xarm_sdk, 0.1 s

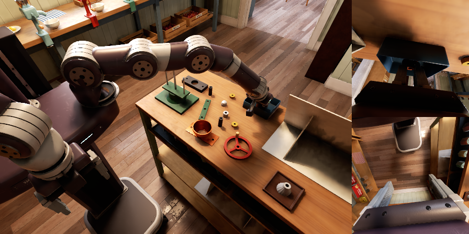R 286 -10 265, 0 0 -100, 0 100 0, 94. L 414 741 41, 5 59 -80, -100 8 0, 21. Base. Camera 579 22 693, -48 46 -75, 75 66 -7
right.set_servo_cartesian([286.2, -9.6, 264.8, -179.9, -0.1, -180.0])
right.set_gripper_position(850)
left.set_servo_cartesian([414.3, 740.5, 40.7, 179.7, 36.4, -95.0])
left.set_gripper_position(193)
base.move(0.0, 0.0, 0.0)

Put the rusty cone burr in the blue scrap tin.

right.set_servo_cartesian([286.5, -9.1, 264.8, -180.0, 0.0, -180.0])
left.set_servo_cartesian([414.7, 740.7, 40.0, 179.6, 36.3, -95.0])
left.set_gripper_position(347)
